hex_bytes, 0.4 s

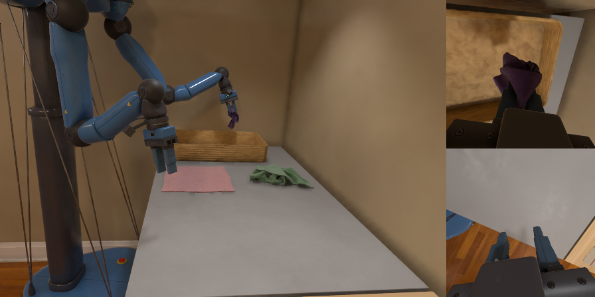R -147 322 849, 22 97 -10, 73 -23 -64, 40. L 76 292 1668, 35 94 2, 94 -35 -2, 16. Base. Camera 1306, 2 28 96, 100 -6 0

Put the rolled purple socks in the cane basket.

80080080080080080091C9AA8C5AD27B780C691E5D800800800
